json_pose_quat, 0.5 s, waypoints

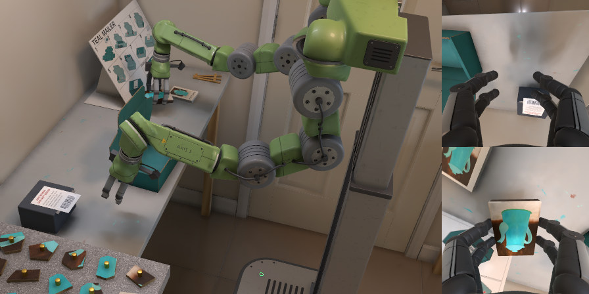R 652 -299 71, 9 6 -99, -55 84 0, 71, tips 19 -43 146, 18 44 147, -18 43 147, -18 -44 147. L 551 267 125, 31 -15 -94, 5 99 -14, 59, tips 19 37 147, 18 -38 147, -18 -37 147, -18 38 146. Base. Camera 62 1290 1135, 16 -78 -61, -96 -26 7
{"right": {"position": [0.652, -0.299, 0.071], "rotation": [0.052, -0.287, 0.956, 0.014], "gripper": 0.071, "thumb": [0.019, -0.043, 0.146], "index": [0.018, 0.044, 0.147], "middle": [-0.018, 0.043, 0.147], "ring": [-0.018, -0.044, 0.147]}, "left": {"position": [0.551, 0.267, 0.125], "rotation": [0.156, 0.014, 0.985, -0.072], "gripper": 0.059, "thumb": [0.019, 0.037, 0.147], "index": [0.018, -0.038, 0.147], "middle": [-0.018, -0.037, 0.147], "ring": [-0.018, 0.038, 0.146]}, "base": [0.000, 0.000, 0.000]}

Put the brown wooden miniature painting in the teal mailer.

{"right": {"position": [0.533, -0.146, 0.102], "rotation": [0.052, -0.105, 0.993, 0.005], "gripper": 0.056, "thumb": [0.019, -0.034, 0.146], "index": [0.018, 0.029, 0.146], "middle": [-0.018, 0.025, 0.145], "ring": [-0.018, -0.029, 0.145]}, "left": {"position": [0.551, 0.268, 0.125], "gripper": 0.060, "index": [0.018, -0.037, 0.147], "middle": [-0.018, -0.038, 0.147]}}
